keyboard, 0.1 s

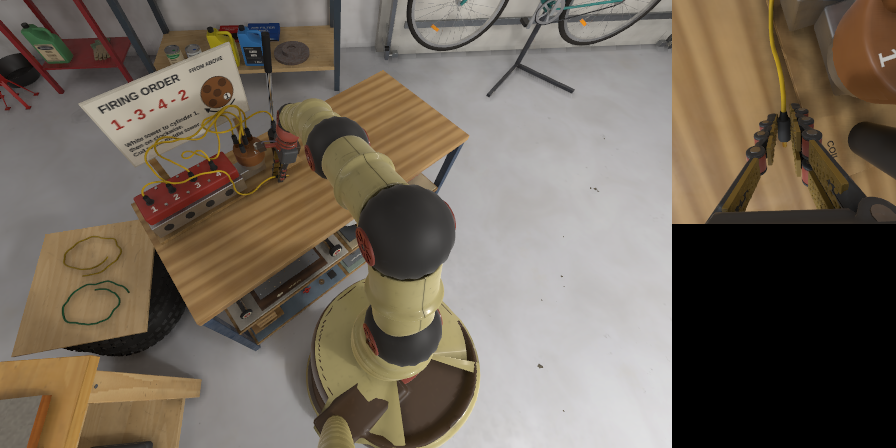R -202 904 688, -27 96 0, -37 -10 92, 15. Base. Camera 957, 0 88 47, 100 0 0

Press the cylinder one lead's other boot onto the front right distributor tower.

> r3 x15
